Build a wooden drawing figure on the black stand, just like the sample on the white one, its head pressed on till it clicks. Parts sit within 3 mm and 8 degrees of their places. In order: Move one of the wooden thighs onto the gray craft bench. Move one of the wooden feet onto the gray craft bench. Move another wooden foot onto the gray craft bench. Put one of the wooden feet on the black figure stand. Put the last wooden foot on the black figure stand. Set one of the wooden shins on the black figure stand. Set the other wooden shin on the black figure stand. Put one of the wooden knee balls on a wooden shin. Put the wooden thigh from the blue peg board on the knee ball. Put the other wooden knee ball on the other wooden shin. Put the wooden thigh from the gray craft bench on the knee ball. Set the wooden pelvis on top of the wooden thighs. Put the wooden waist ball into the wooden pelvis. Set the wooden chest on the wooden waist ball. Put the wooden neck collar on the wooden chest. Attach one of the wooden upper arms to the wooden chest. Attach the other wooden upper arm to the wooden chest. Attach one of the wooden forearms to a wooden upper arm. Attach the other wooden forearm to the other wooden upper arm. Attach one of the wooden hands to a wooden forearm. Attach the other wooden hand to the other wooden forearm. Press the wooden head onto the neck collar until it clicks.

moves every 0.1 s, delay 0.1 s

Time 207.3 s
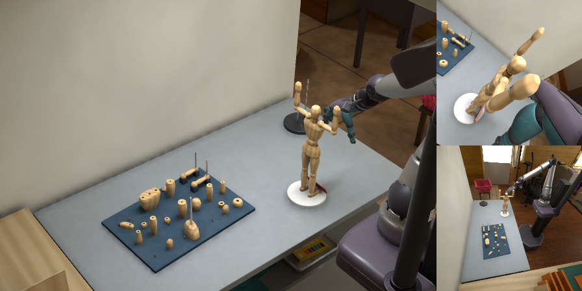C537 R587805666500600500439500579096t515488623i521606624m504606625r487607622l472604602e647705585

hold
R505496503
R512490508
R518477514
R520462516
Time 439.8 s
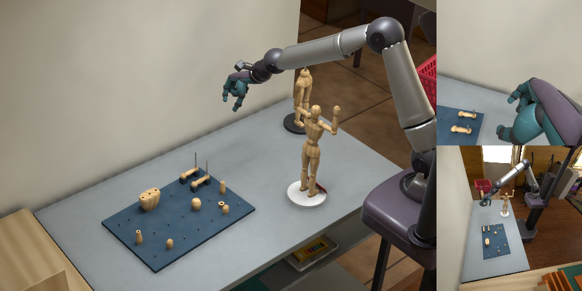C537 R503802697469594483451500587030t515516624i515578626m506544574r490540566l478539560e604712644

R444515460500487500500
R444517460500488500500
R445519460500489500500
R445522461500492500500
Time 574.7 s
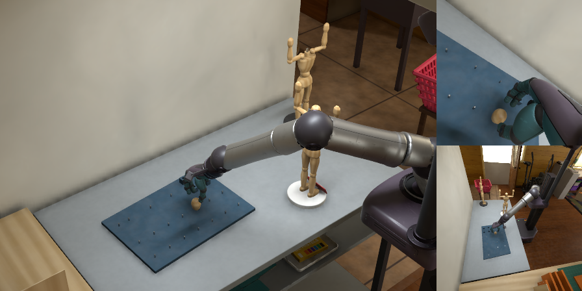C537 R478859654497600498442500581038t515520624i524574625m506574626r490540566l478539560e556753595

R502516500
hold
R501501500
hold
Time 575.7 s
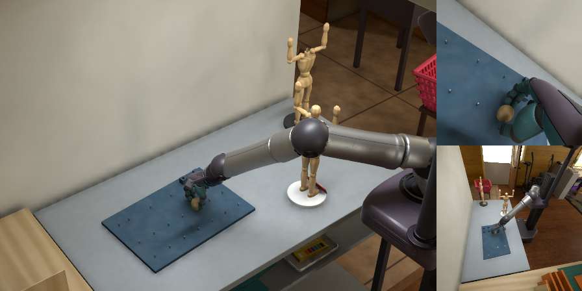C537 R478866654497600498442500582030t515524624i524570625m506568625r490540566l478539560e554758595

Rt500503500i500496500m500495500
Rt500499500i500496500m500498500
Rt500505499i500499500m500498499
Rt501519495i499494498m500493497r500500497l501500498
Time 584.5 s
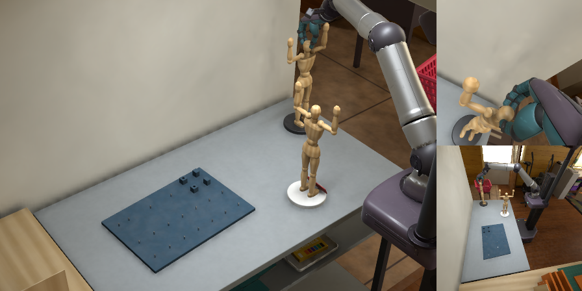C537 R574789773497600498448500585024t514526624i523566625m505565625r490543556l478542551e613728666

R500497498t500493500i500508500m500508500r500499502l500499501
R501490498t501493500m501507500r500498506l501498505
R501481498t501497500i501503500r500499504l500499503
R502469497m501501500l501499505
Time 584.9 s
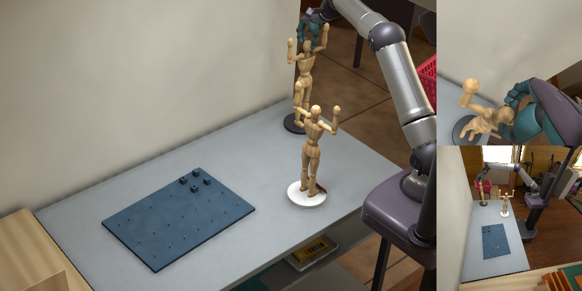C537 R574788773497600498447500585039t515520624i523574625m505573625r490541560l478540554e613727666

R503459494r500498504l501499504
R507451485
R511447475l500500502
R515447465r500500502
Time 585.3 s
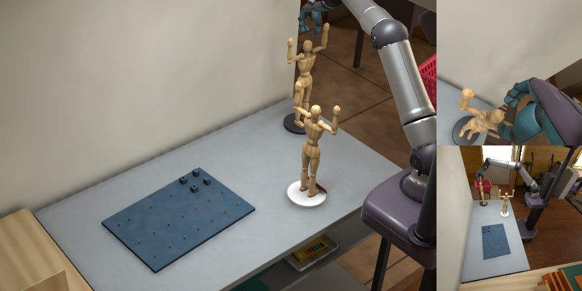C537 R575775771497600499447499585038t515520624i524573625m506573625r490539564l479539558e614724664

R517450459l500500501
R518456455r500501501
R519463455r500501501
R516472460e508475462
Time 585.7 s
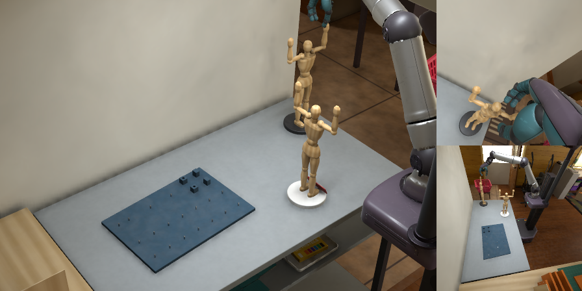C537 R581759757496600499448499585038t515520624i524573625m506573625r490540566l479539560e617712651

R513480469
R508489481
hold
hold
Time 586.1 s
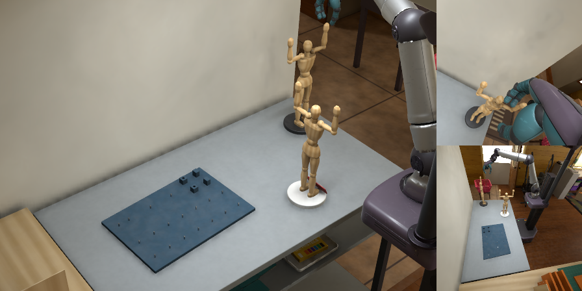C537 R584752748496600499447499585038t515520624i524573625m506573625r490540566l479539560e620705640

hold
R501499499
hold
hold
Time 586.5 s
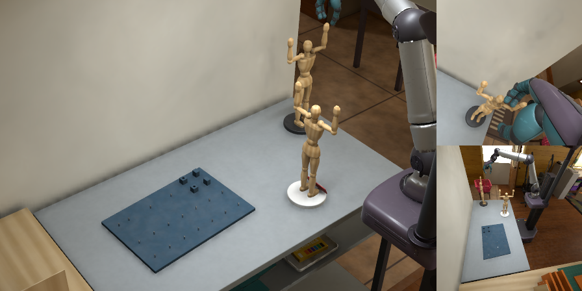C537 R584752748497600498447500585038t515520624i524573625m506573625r490540566l479539560e620705640

hold
hold
hold
hold
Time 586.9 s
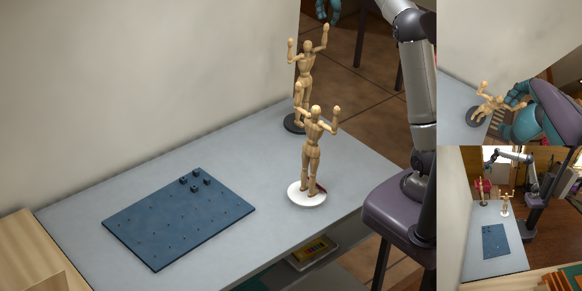C537 R584752748497600498447500585038t515520624i524573625m506573625r490540566l479539560e620705640

done
